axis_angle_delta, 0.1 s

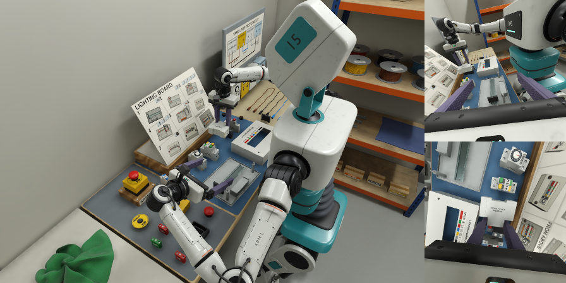R 472 -120 126, 0 0 -100, 100 7 0, 44. L 289 237 217, -11 -93 -35, -99 13 -5, 128. Base. Camera -84 799 926, 43 -63 -65, -84 -55 -2

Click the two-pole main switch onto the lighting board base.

right position: 0.1 0.6 0.2; rotation: 0.01 0.01 -1.00 15.8; gripper: 3.4
left position: 0.0 0.0 0.0
